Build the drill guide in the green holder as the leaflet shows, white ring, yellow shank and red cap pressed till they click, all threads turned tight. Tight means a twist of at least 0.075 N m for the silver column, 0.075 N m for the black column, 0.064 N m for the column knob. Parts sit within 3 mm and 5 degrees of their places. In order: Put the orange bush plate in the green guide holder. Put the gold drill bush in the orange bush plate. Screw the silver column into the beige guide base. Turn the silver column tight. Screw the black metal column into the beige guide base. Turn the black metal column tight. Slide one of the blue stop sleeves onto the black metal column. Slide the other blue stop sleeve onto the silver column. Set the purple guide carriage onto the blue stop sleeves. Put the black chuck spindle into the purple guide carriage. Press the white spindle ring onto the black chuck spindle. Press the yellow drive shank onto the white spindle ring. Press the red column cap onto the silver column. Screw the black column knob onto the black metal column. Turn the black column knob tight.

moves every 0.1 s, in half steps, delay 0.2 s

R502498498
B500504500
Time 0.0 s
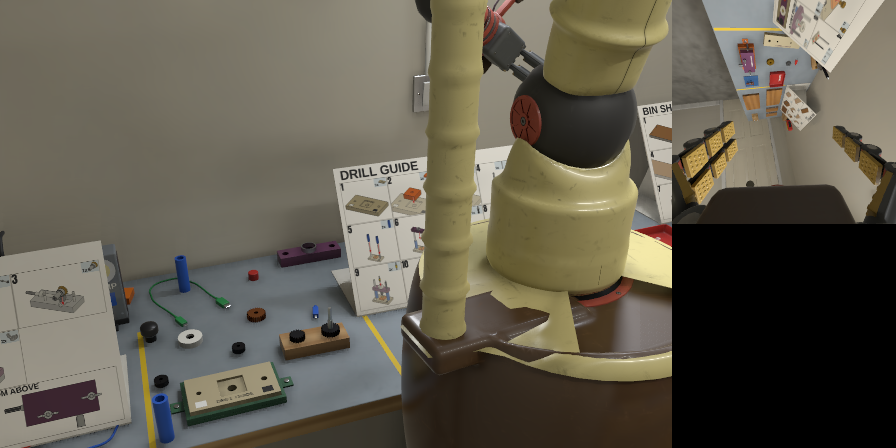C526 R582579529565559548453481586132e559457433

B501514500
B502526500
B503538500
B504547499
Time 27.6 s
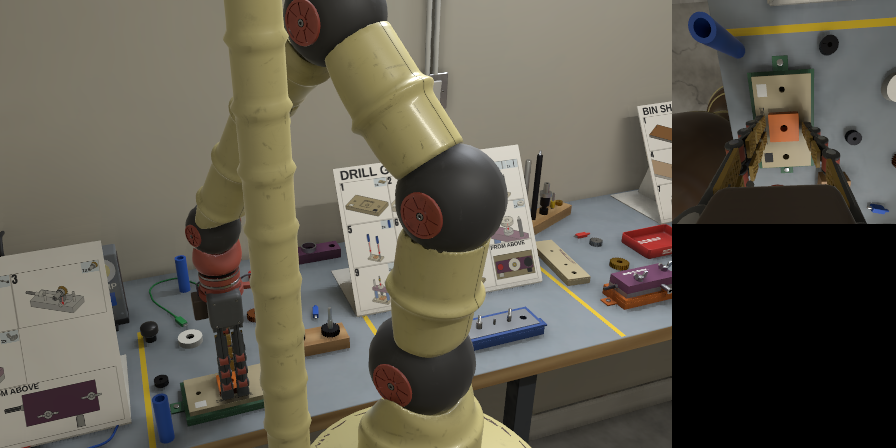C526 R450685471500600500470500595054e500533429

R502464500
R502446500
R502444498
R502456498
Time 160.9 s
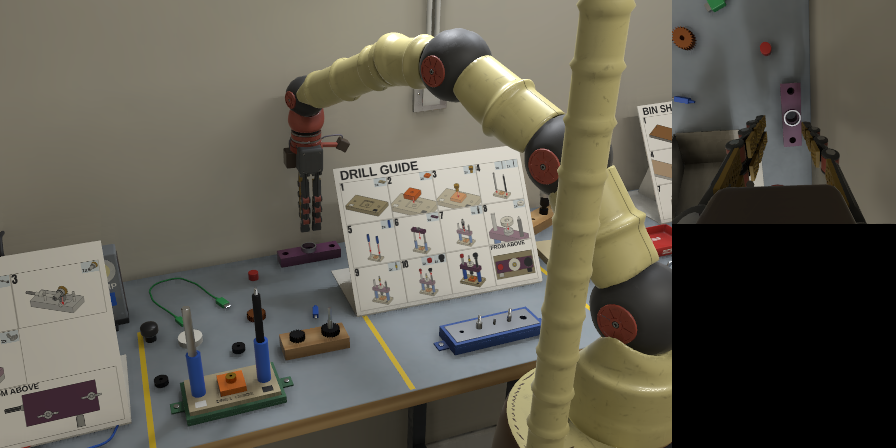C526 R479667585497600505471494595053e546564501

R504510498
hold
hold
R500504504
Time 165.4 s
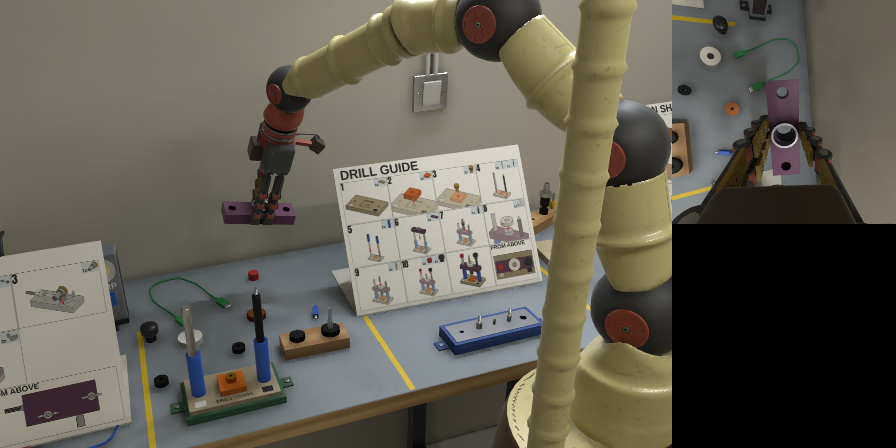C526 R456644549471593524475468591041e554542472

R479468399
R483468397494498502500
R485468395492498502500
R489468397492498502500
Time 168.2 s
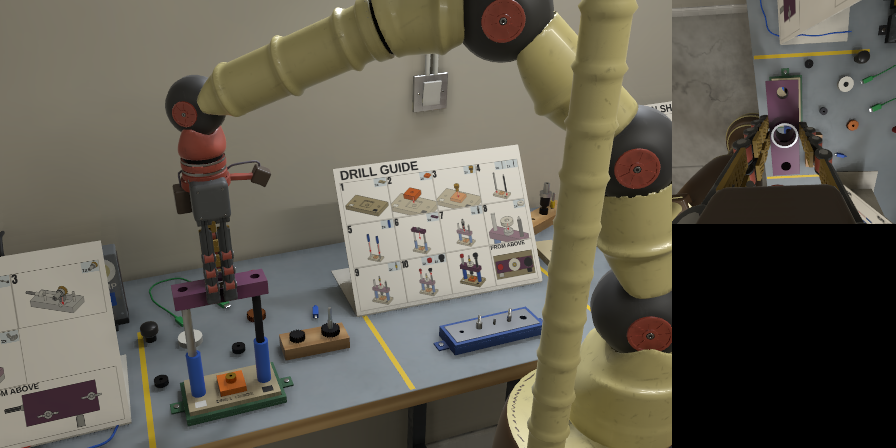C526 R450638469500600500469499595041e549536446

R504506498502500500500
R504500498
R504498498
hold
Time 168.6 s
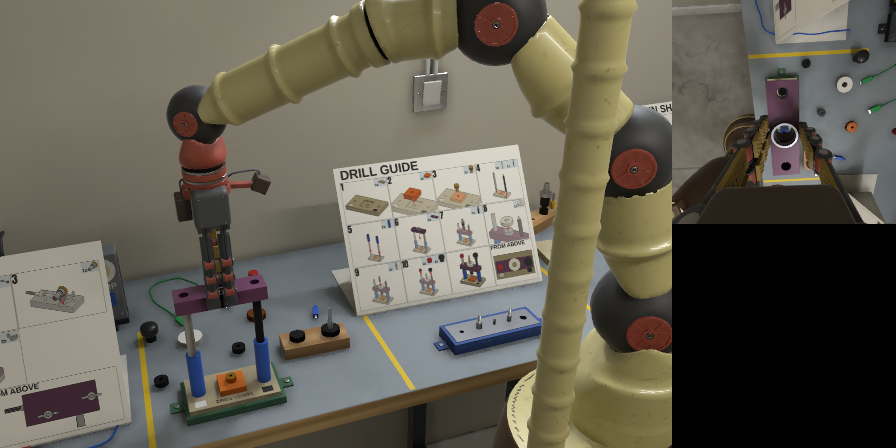C526 R450641470500600501469499595041e548538447

R504498498
R504498498
R504498498
R502496498
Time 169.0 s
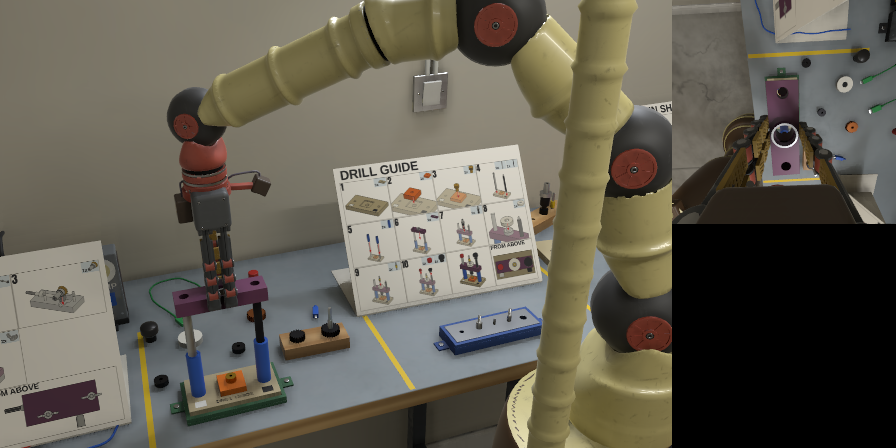C526 R450642470500600501469499595041e548538447

hold
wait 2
R504502498
R504514498
R504532498
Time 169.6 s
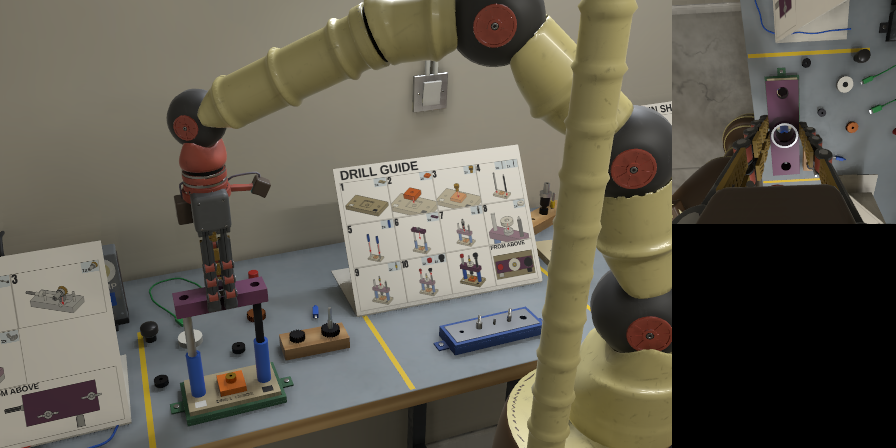C526 R450642470500600501469499595041e547538447

R502544498
R502552498
R504554498
R504550498
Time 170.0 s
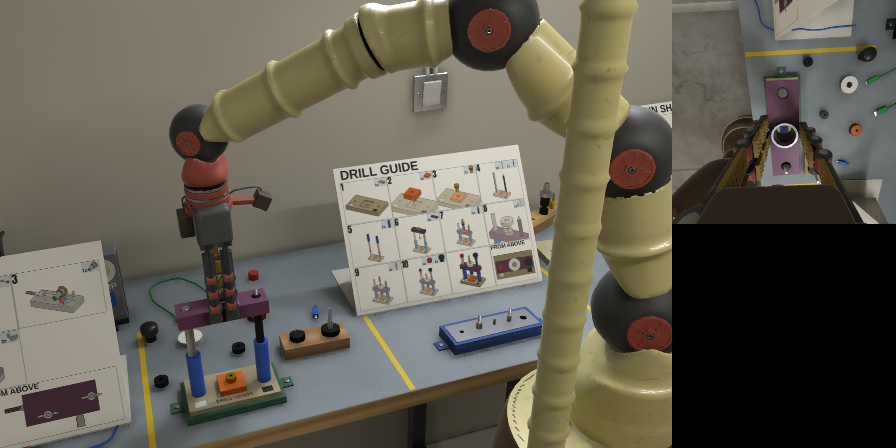C526 R450649470500600502469498595041e545540447

R504542498
R504530498
R504518498
hold
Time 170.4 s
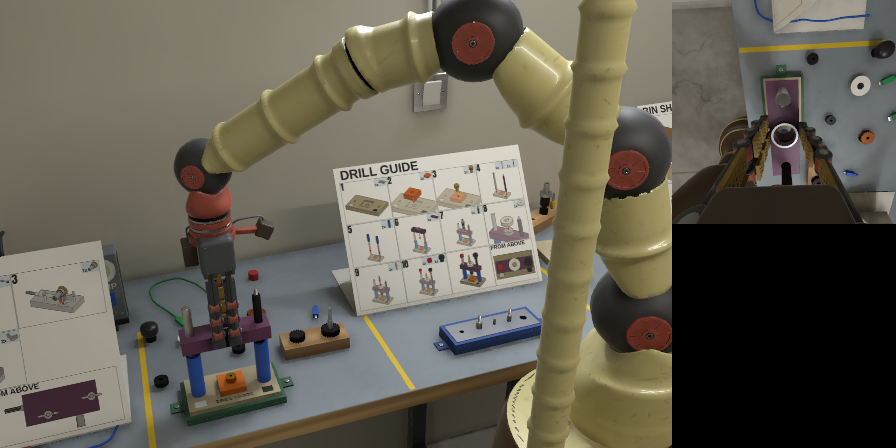C526 R450661470500600502469498595041e542543448

hold
R502500498500500500510
hold
hold
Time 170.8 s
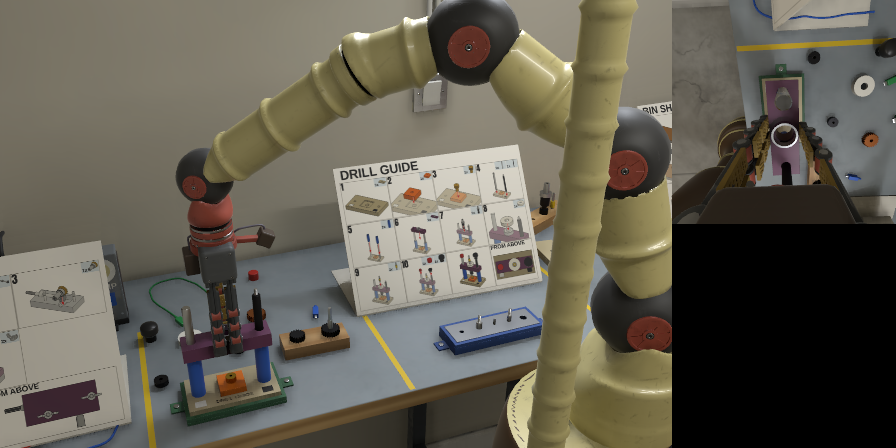C526 R450663470499600502469498595041e541544448

R504500498498500500500
hold
hold
hold
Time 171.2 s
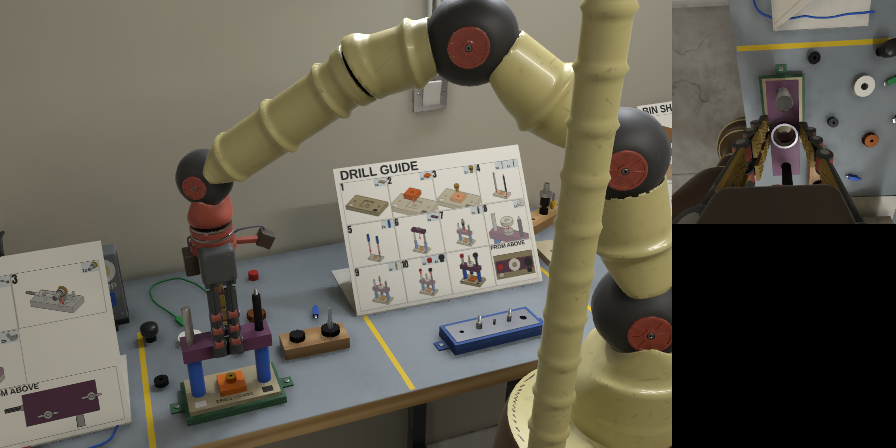C526 R450664470500600502469498595046e540544448

R502496500
hold
hold
hold
R504488498
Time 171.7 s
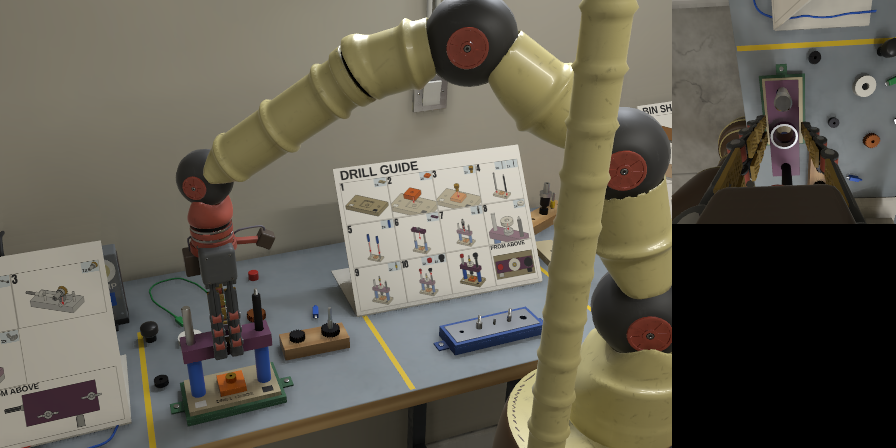C526 R450664470500600501469499595051e540544448

R504478498
R504460498
R504444500
R511416513502502506500
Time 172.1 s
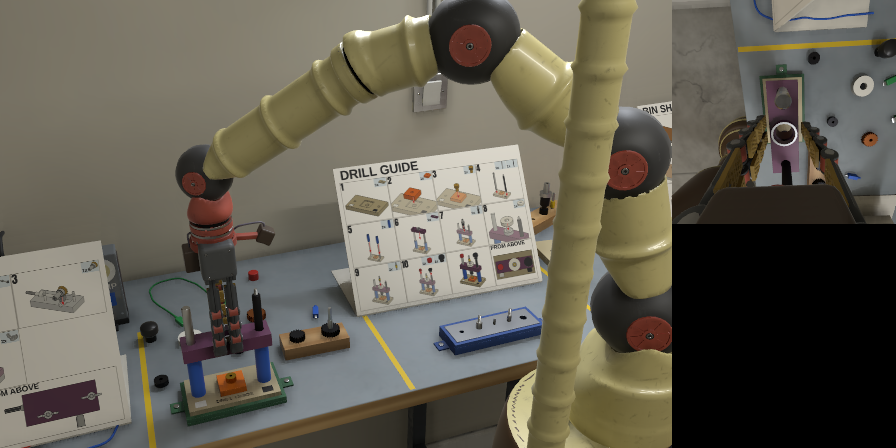C526 R450661470500600501469499595051e541543448

R523396525505504512500
R536382542507506520500
R547388556509508524500
R562418577511510529500
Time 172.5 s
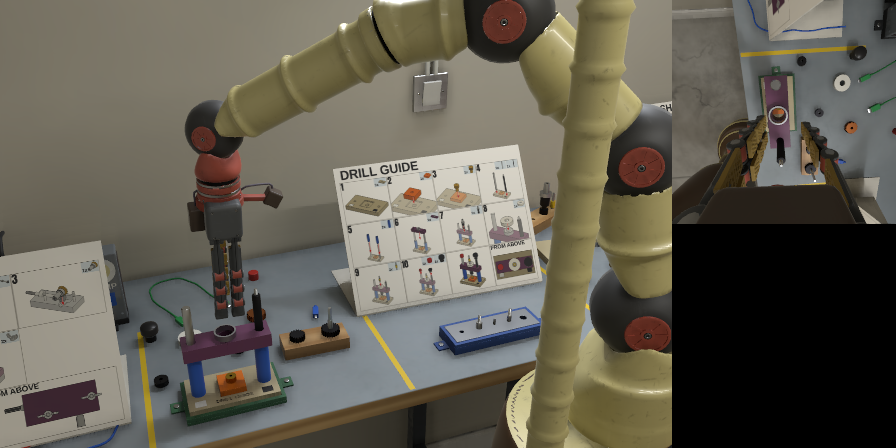C526 R453643474493600504471494596052e551537447

R573450594511514529500
R583470602509516520500
R585476604507514512500
R587480602506514504500
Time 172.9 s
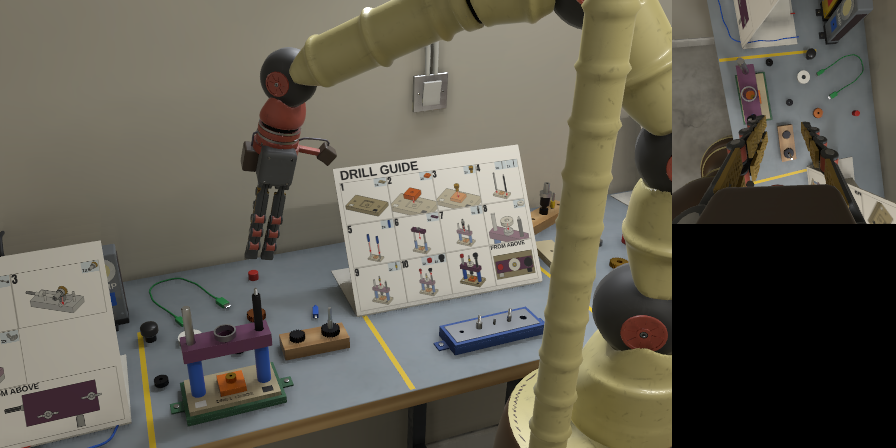C526 R464629489475596511480484597051e574528445

R589480603506516498500
R589480603506518494500
R591480603506516494500
R593480603504516494500
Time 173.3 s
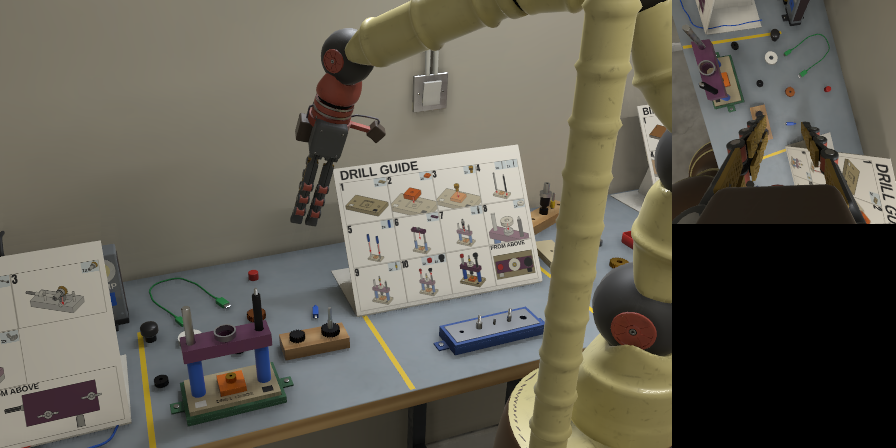C526 R485624514471594518493479598051e585526444

R593480601504518494500
R593480601504518494500
R593478601506516496500
R595478599506516496500
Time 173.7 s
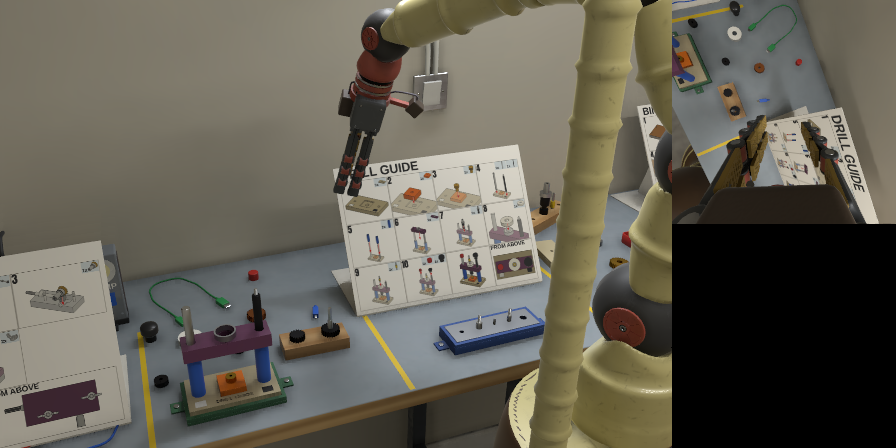C526 R504620536477594523504477597052e589525446

R597478597504516494500
R597480599504516494500
R597482597504516494500
R599482597504518496500
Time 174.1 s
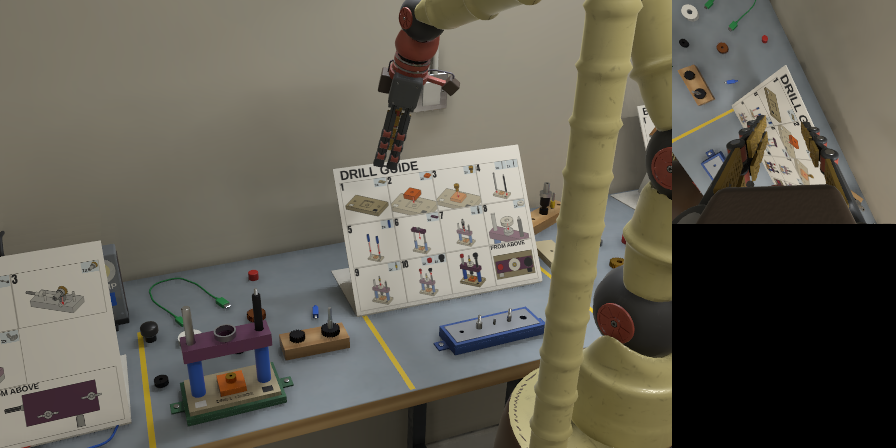C526 R524616557481594528514474596051e590525450

R601482595504518496500
R604488593504516496500
R604492591504516496500
R606496591504516496500
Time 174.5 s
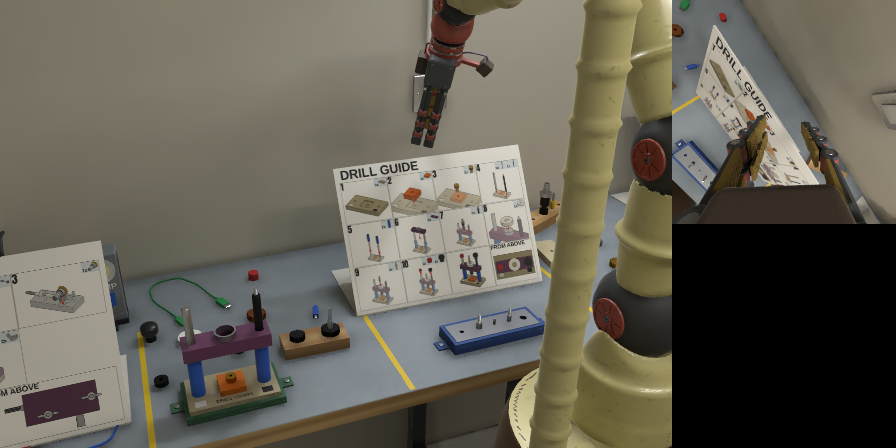C526 R545613578487594532525472593051e590526458

R606500589504516496500
R606510585504516496500
R606524581504516496500
R603546573502516496500
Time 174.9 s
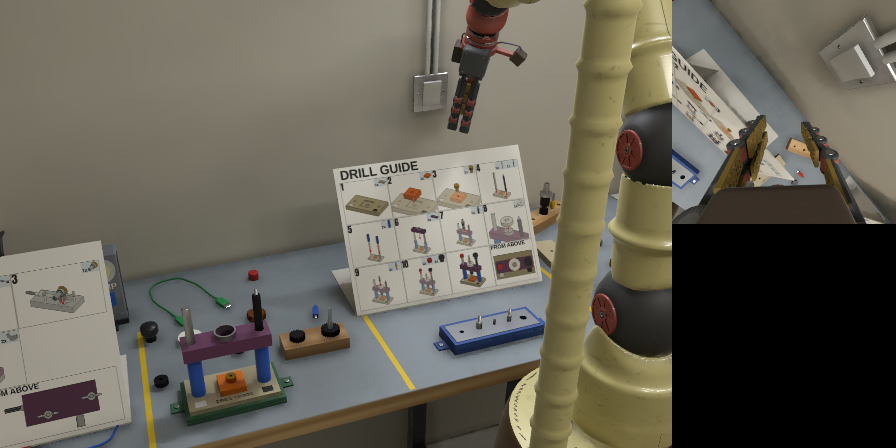C526 R567613597492594534535470589051e592529470

R597566567502514496500
R595576563498512498500
R595578557492512498500
R597578555484514499500
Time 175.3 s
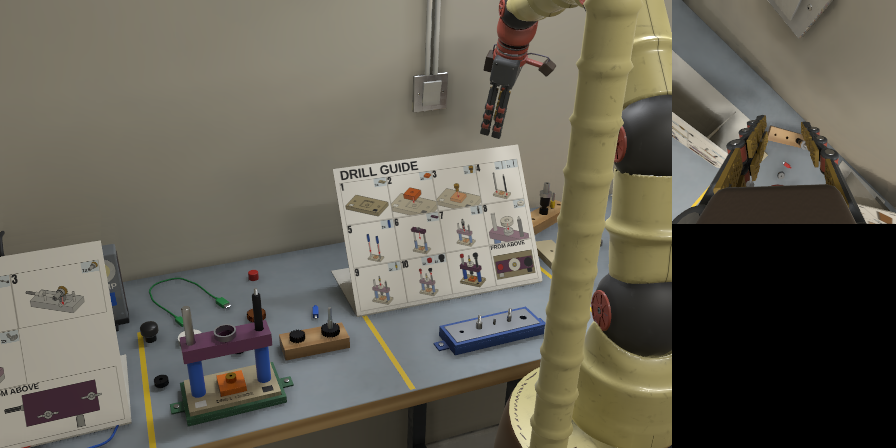C526 R588624613497594535543469585051e596535484

R598578549478512499500
R596576543472512501500
R590570537468512500500e540622620
R579566526470510499500
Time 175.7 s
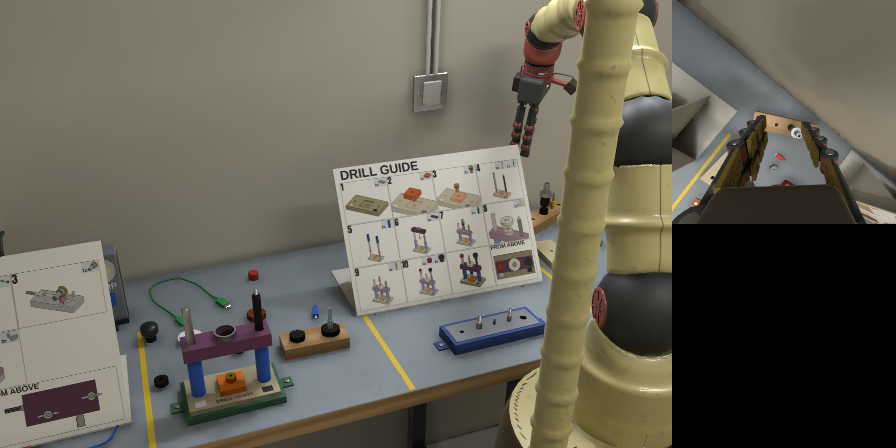C526 R609640624499598522551482584051e603547503

R563564515474508499500
R536546508486504499500
R512534499
R496516494500500498500
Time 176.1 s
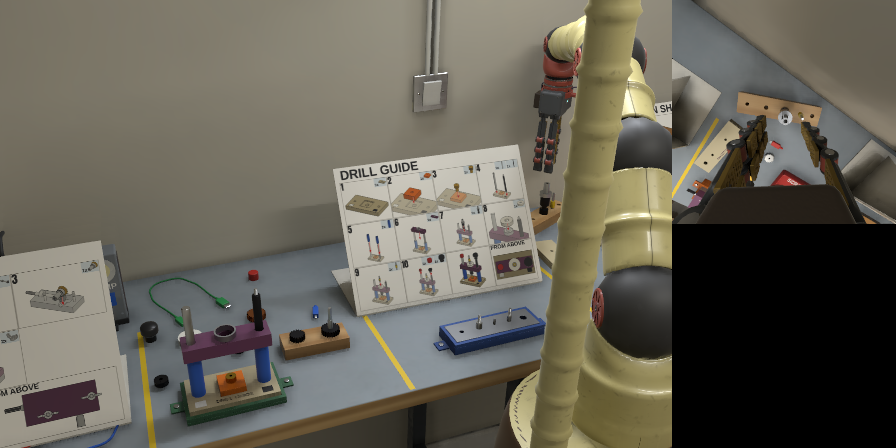C526 R625655630499600500556500583051e612570524

hold
hold
R500498500
R500498498500500500480
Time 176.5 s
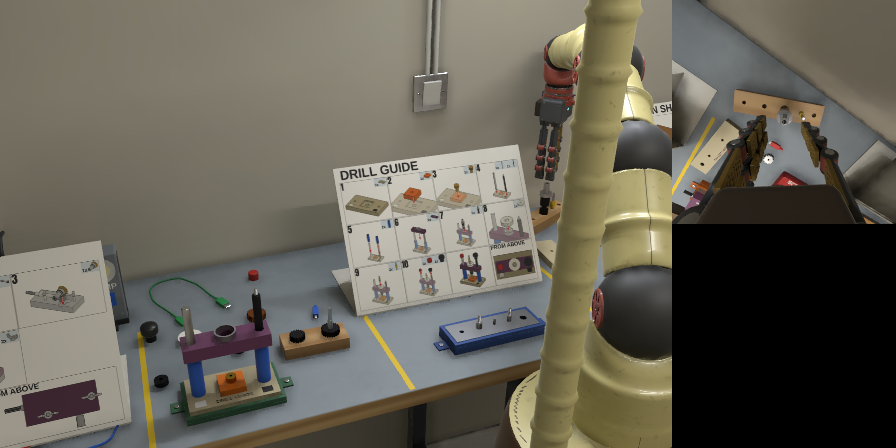C526 R626658630500600500556500583051e613573526

R500504498
R498514498
R498530498
R498544498
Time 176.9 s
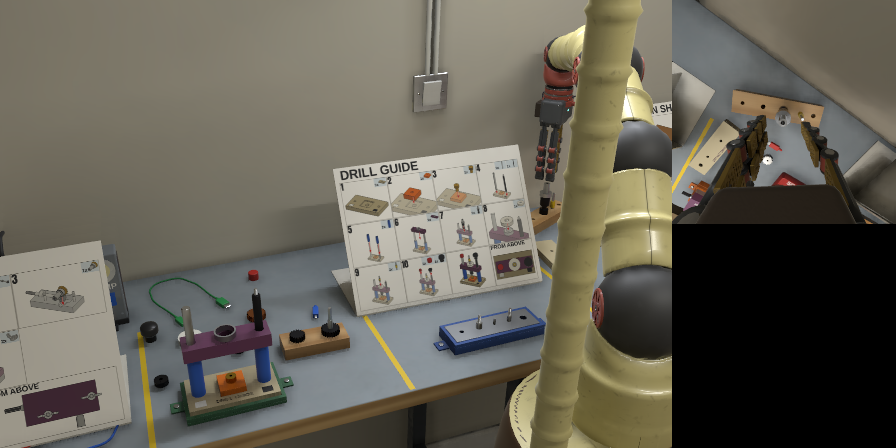C526 R626660630500600499556501583051e613574527

R498542496
R498528496502500500500
R498510496
R500500496
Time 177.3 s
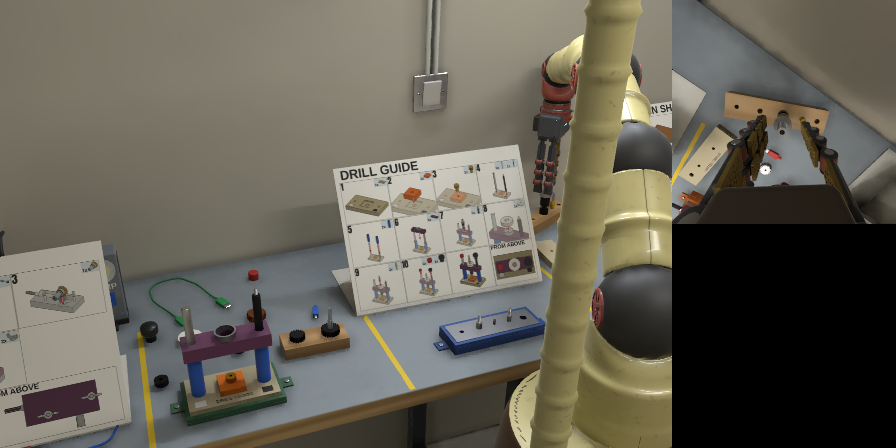C526 R626668631500600499556501583051e613577528

hold
hold
hold
hold
hold
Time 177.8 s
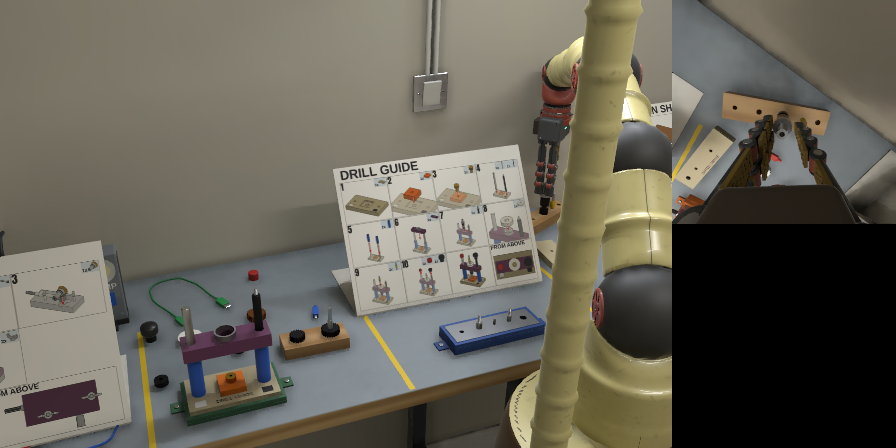C526 R626670631500600500556500583031e613577528

hold
R496496496
R494496496
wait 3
R500496496500500500475
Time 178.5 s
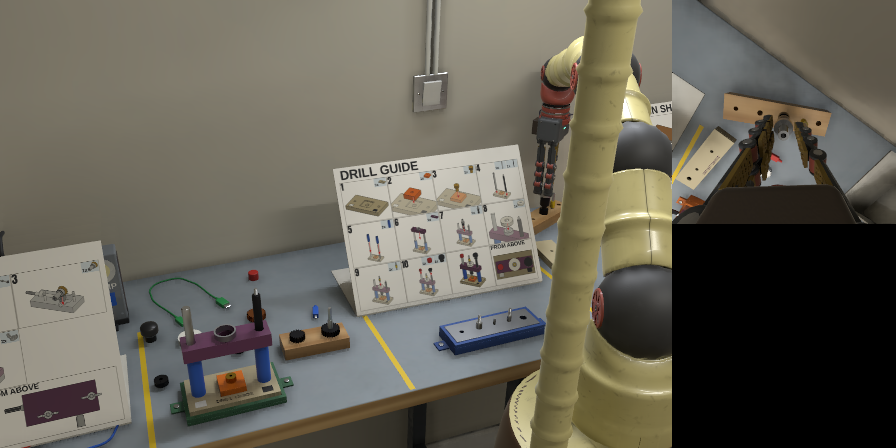C526 R625670631500600500556500583031e613577528

hold
hold
hold
hold
hold
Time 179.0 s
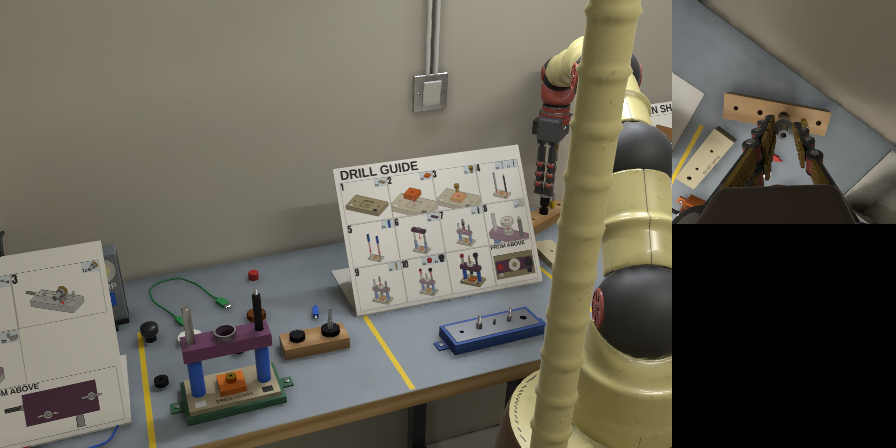C526 R625670630500600500556500583022e613577528

hold
hold
hold
hold
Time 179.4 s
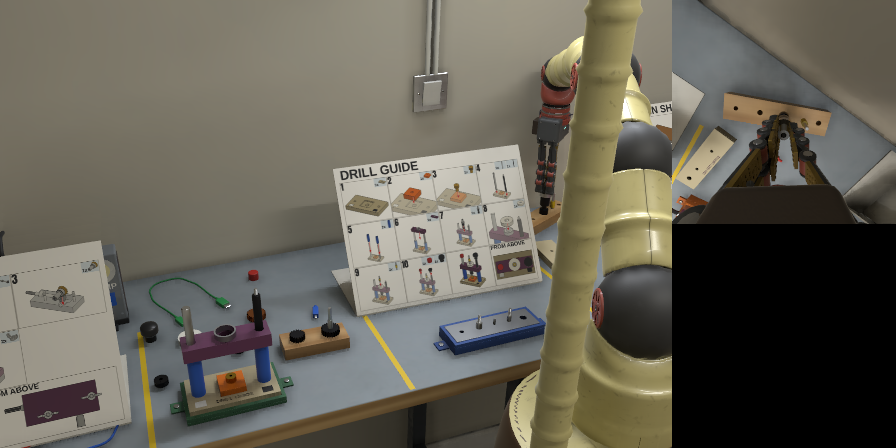C526 R625670630500600500556500583013e613577528

hold
hold
R498474496
R498450496
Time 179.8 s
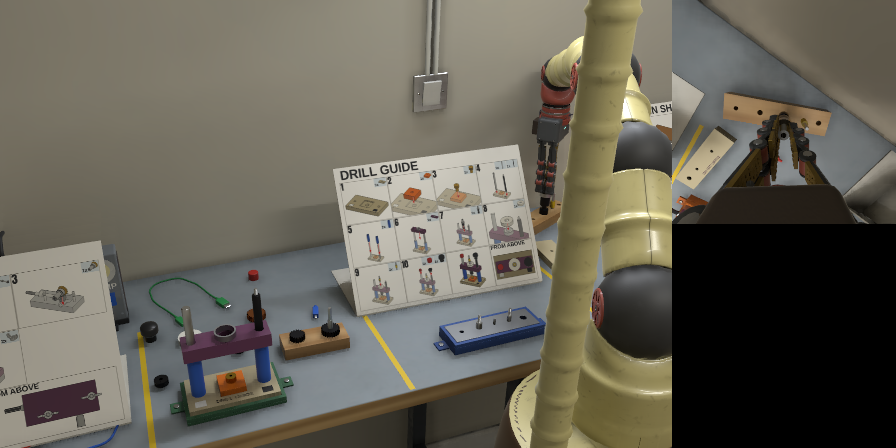C526 R625670630500600500556500583013e613577528

R498426498
R492418494504500500500
R467416486514498499500
R439416479524494499500
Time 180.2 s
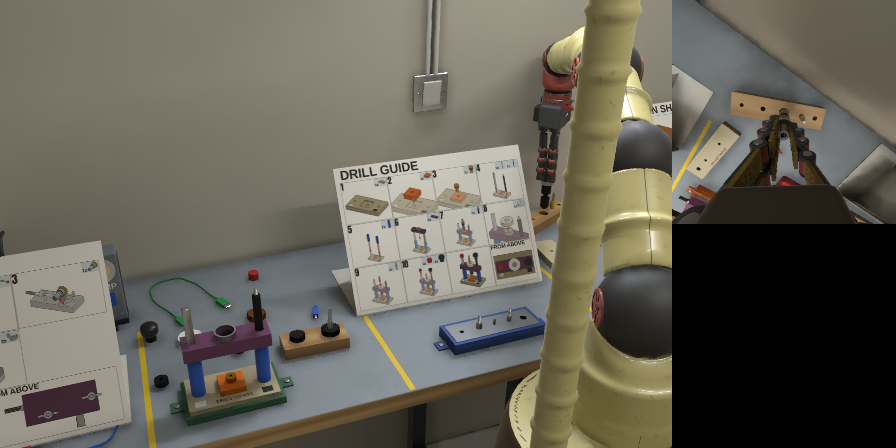C526 R625660630500600500556500583013e612574527

R418420466530490499500e460402416
R408426459532490500500e459404408
R406432453530490499500
R402434449526488499500
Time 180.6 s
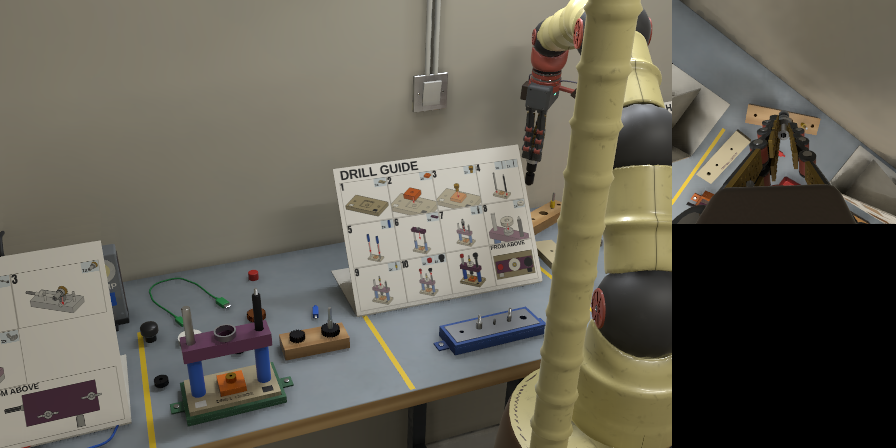C526 R612644626500598519552484584013e606556512

R401432443518488501500
R401428437510488500500
R403428435504488502500
R405430431498488502500
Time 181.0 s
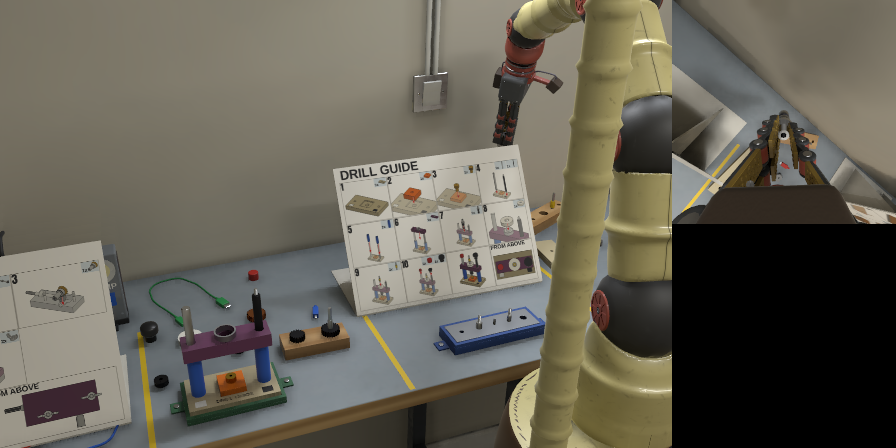C526 R591630615498593536545469583013e598539490

R407430429496486502500
R409428429498486504500
R410428425498488504500
R412428424496488504500
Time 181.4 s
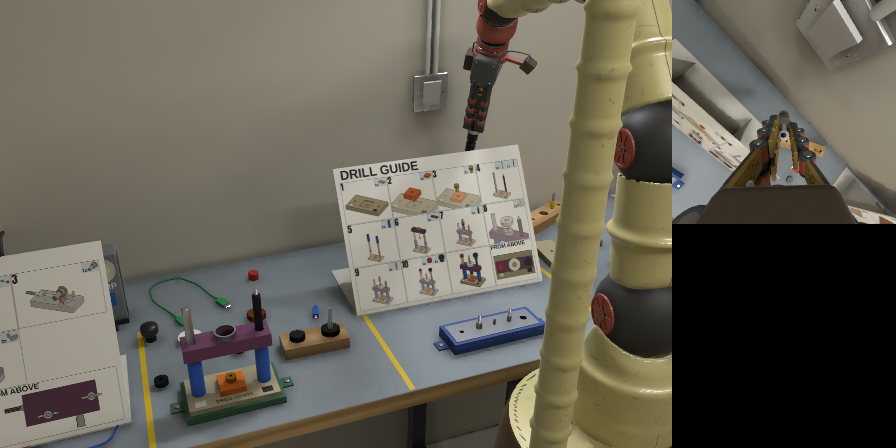C526 R573618602495593536539468587013e593532475

R412432422496486502500
R414436422496486502500
R412450418496486504500
R408472411496486504500
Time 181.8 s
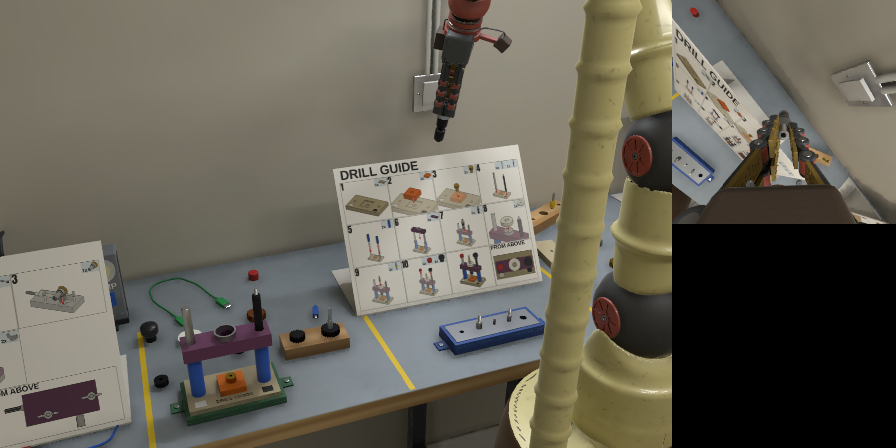C526 R551602584490593534530470591013e591527463

R406490407496486504500
R407494405496484504500
R409498403496484504500
R411506403496486506500
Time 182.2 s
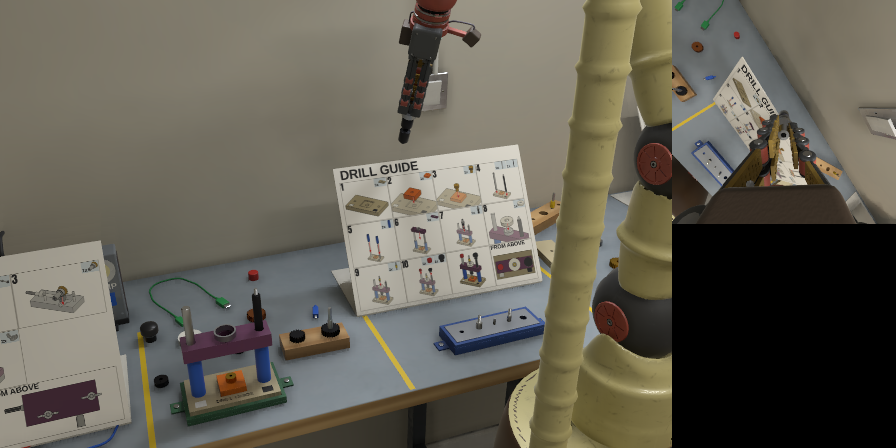C526 R531598565485594531521472594013e591525452

R413516406494486506500
R415526406494484504500
R415530406496484504500
R417532404496486504500
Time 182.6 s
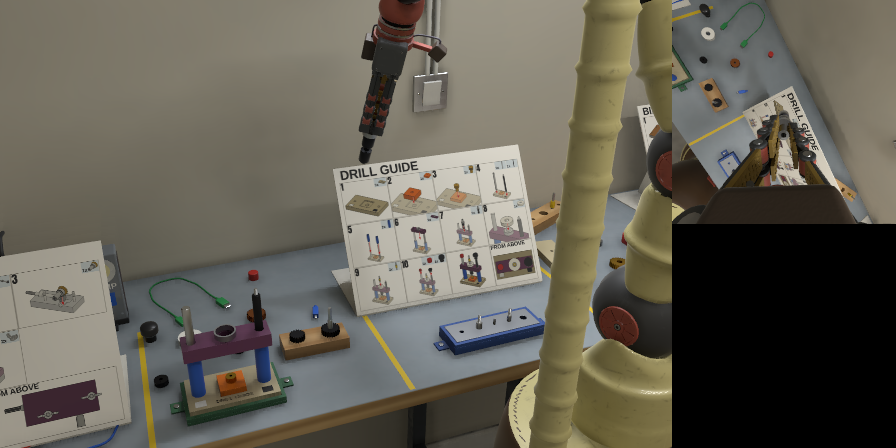C526 R511601545480594527512475596013e591524445

R419532402494486506500
R419532402494484506500
R419532402494484504500
R419534402494486504500
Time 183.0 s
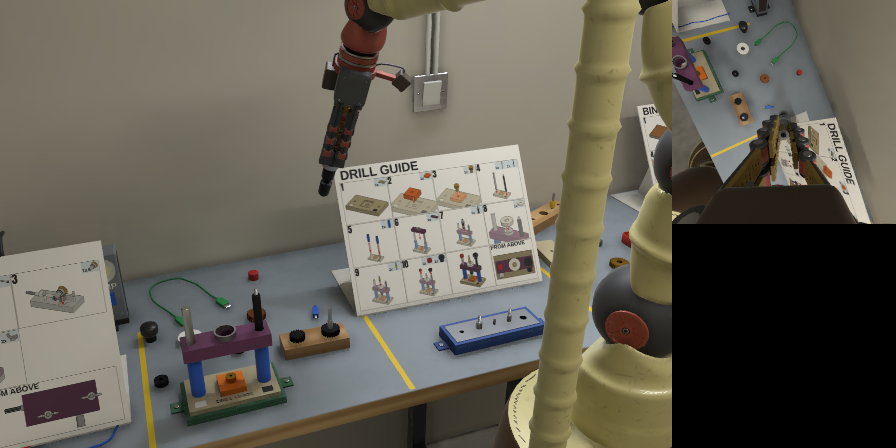C526 R493609525475594522502477597013e590524443

R419534402494486504500
R421532402494486502500
R423532400492486496500
R423534400491486488500
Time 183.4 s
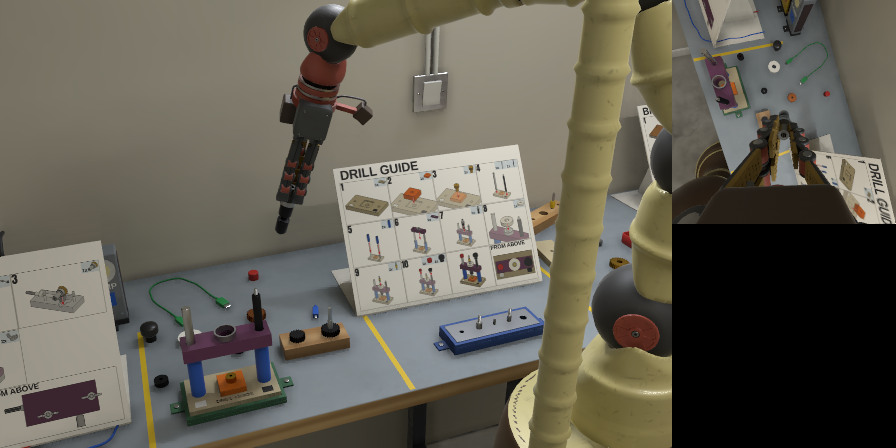C526 R475616504472594517492480598013e585525443

R423536400489486477500
R425536402486486469500
R434538413486488467500
R451542432487492471500
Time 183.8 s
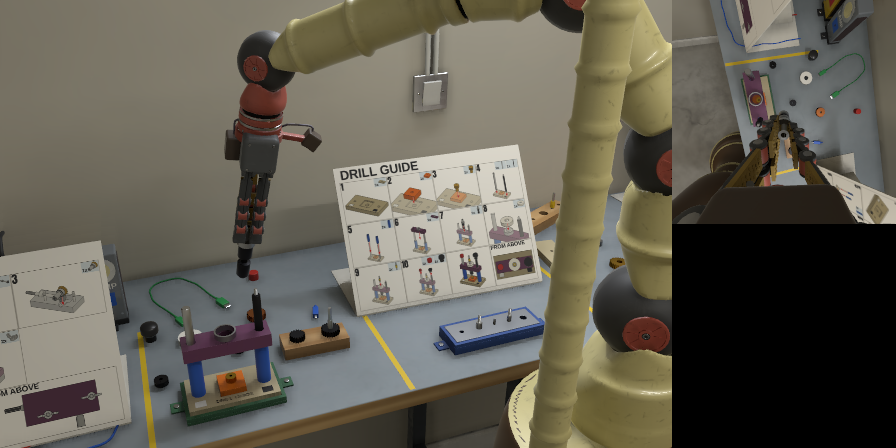C526 R461623485480598510482486597013e570529445

R474538459491494484500
R493530484494498494500
R504514496
R506504500
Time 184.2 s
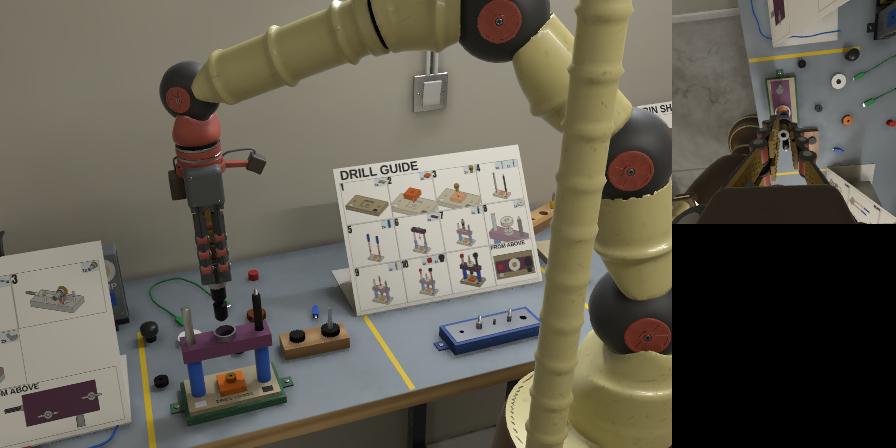C526 R449634470501600501474500597013e549536446

hold
R500498498
hold
hold
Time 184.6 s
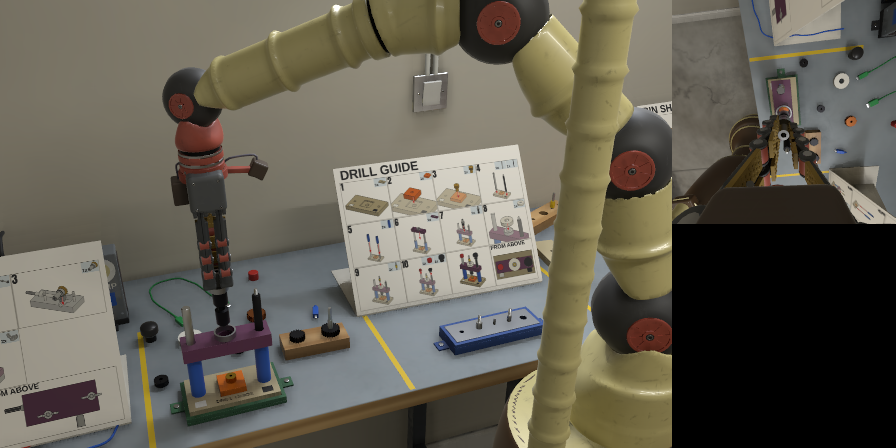C526 R449635471501600500474500597013e548537447

hold
R508494500
hold
hold
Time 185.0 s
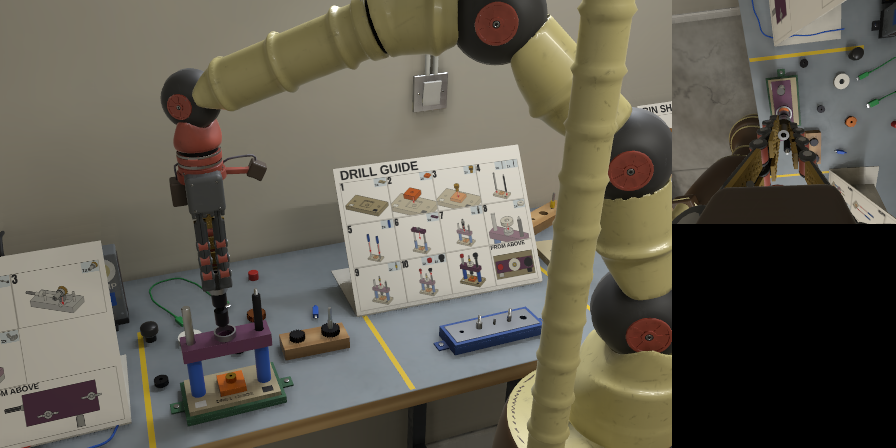C526 R449635470501600500474500597013e548537447

R504496500
hold
hold
R504502498
R504510498500500502500
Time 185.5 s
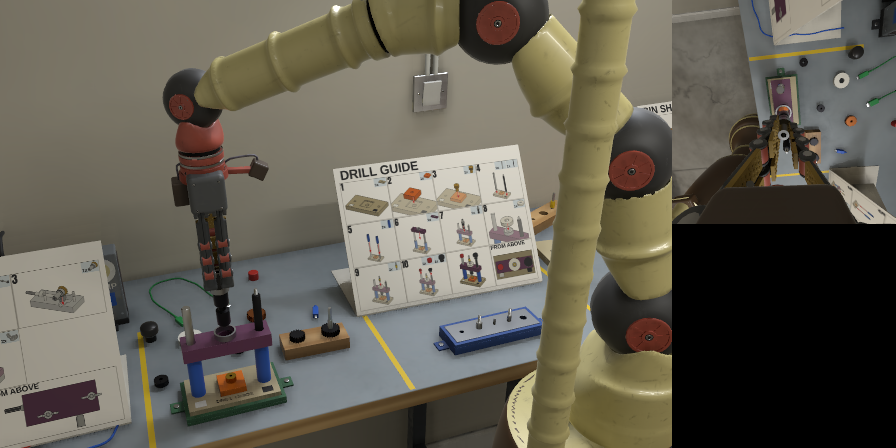C526 R450636471501600500474500597013e548537447

R504526498
R502538498
R502544498
R502544498
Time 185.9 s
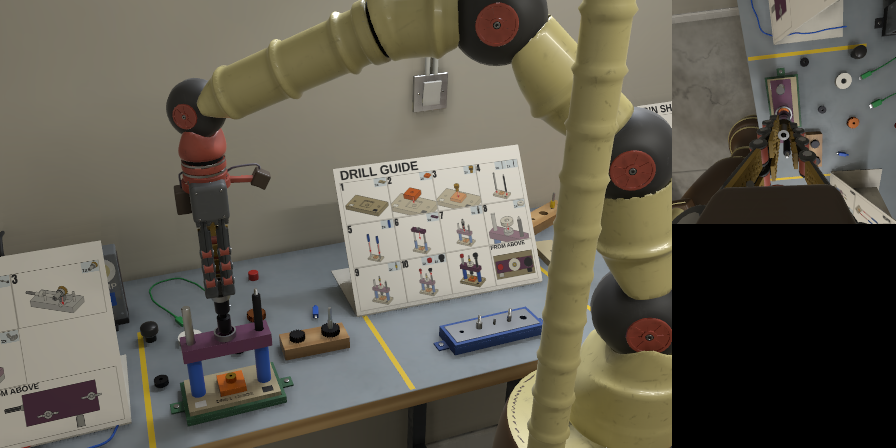C526 R450640471500600500474500597013e548538447

R504544498
R504542498
R504530500
R504518500
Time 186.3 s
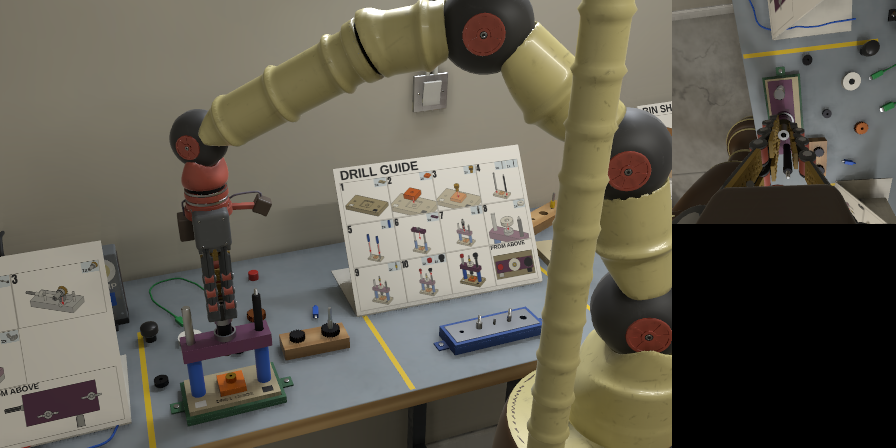C526 R450650471500600500474500597013e545540448

R502506498
hold
hold
R504494500
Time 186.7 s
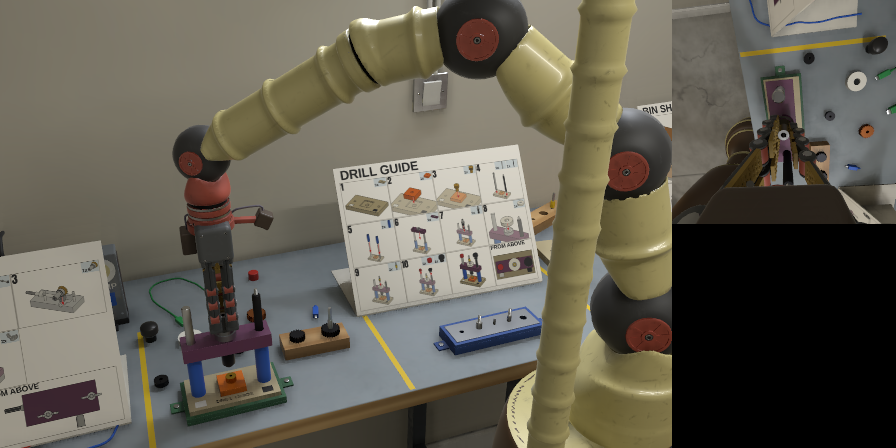C526 R450656471500600500474500597013e543542448

hold
R504500500
R502506498
R502506498
hold
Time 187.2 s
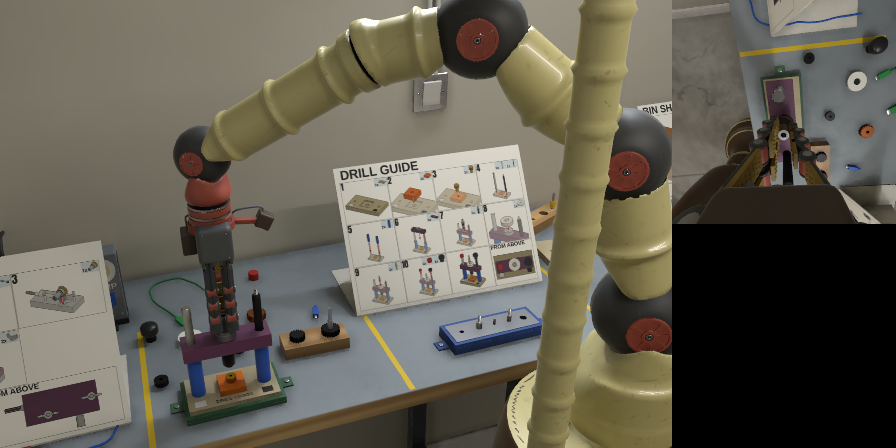C526 R450656471500600500474500597013e543542448

hold
R504498498500500500512
hold
hold
hold
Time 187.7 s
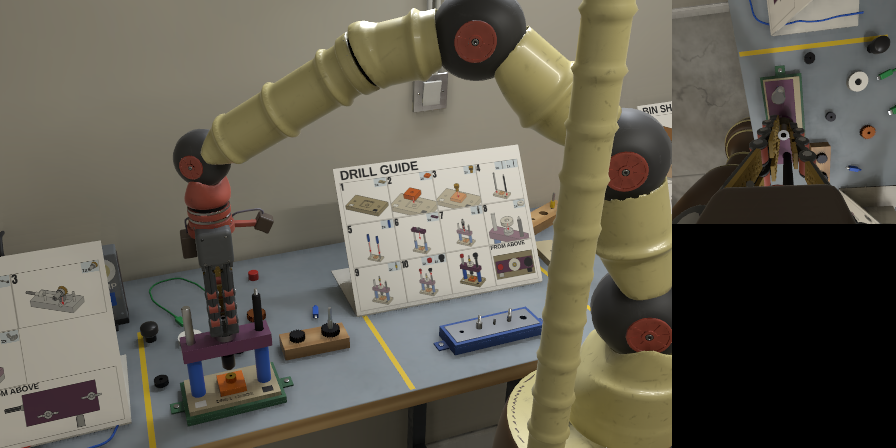C526 R450657471500600500474500597013e543542448

hold
R502498500
hold
hold
R502472500500500500540
